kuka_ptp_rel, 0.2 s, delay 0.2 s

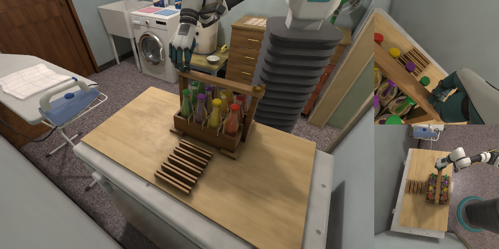R joints 16 60 105 50 -78 22, 483 -488 1110, 0 1 -100, 99 -16 0, 0, tips 14 51 120, 23 51 123, 5 63 125, -13 58 122, -28 56 110. Torso joints 448. Base. Camera 1090 -345 1425, -69 -17 -70, -22 98 -3

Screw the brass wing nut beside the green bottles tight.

PTP_REL {A1 2.78, A2 -4.98, A3 -0.69, A4 -8.06, A5 -5.71, A6 4.42}
SET_thumb({thumb_x 0.3, thumb_y 1.2, thumb_z -0.4})
